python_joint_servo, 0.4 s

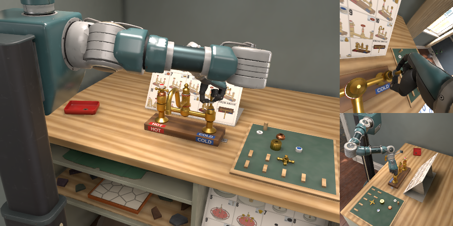R joints 59 79 -74 119 41 -84 98, 463 -384 1009, -1 0 -100, 60 -80 -1, 9, tips 18 30 107, 18 63 108, 6 45 64, -10 42 57, -21 41 52. Torso joints 805. Base. Camera -636 -498 1512, 87 22 -45, 25 -97 2
arm.servo_j([1.028, 1.376, -1.297, 2.075, 0.711, -1.467, 1.718])
arm.gripper.move(0.009)
arm.move_thumb(0.018, 0.030, 0.107)
arm.move_index(0.018, 0.063, 0.108)
arm.move_middle(0.006, 0.045, 0.064)
arm.move_ring(-0.010, 0.042, 0.057)
arm.move_little(-0.021, 0.041, 0.052)
torso.move(0.805)
base.move(0.000, 0.000, 0.000)

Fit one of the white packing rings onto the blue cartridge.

arm.servo_j([1.010, 1.369, -1.306, 2.064, 0.692, -1.449, 1.731])
arm.gripper.move(0.005)
arm.move_thumb(0.018, 0.032, 0.105)
arm.move_index(0.018, 0.059, 0.106)
arm.move_little(-0.020, 0.040, 0.053)
